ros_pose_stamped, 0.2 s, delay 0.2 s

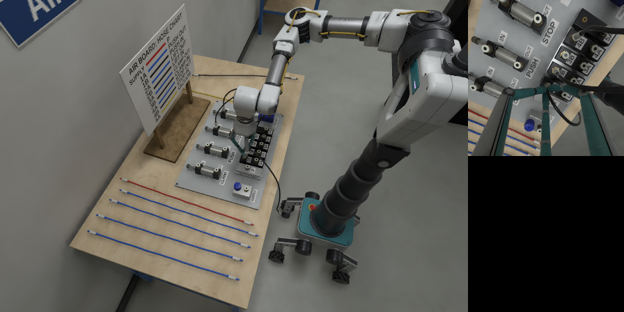R 486 60 945, 0 0 -100, -100 3 0, 2, tips 0 -5 199, 9 6 199, -5 2 198. Base. Camera 328 669 1841, 17 -53 -83, -95 -30 -1
pose: {position: {x: 0.4859, y: 0.0604, z: 0.9446}, orientation: {x: -0.698, y: 0.716, z: 0.000, w: 0.002}}
gripper: {position: 0.0018}
thumb: {thumb_x: 0.0000, thumb_y: -0.0046, thumb_z: 0.1986}
index: {index_x: 0.0095, index_y: 0.0063, index_z: 0.1987}
middle: {middle_x: -0.0055, middle_y: 0.0023, middle_z: 0.1984}
base: {forward: 0.0000, left: 0.0000, turn_left: 0.000}

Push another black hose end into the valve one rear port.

pose: {position: {x: 0.4894, y: 0.0558, z: 0.9523}, orientation: {x: -0.697, y: 0.717, z: 0.000, w: 0.000}}
gripper: {position: 0.0253}
thumb: {thumb_x: 0.0000, thumb_y: -0.0182, thumb_z: 0.1994}
index: {index_x: 0.0163, index_y: 0.0093, index_z: 0.1994}
middle: {middle_x: -0.0163, middle_y: 0.0099, middle_z: 0.1995}
base: {forward: 0.0002, left: 0.0000, turn_left: 0.000}
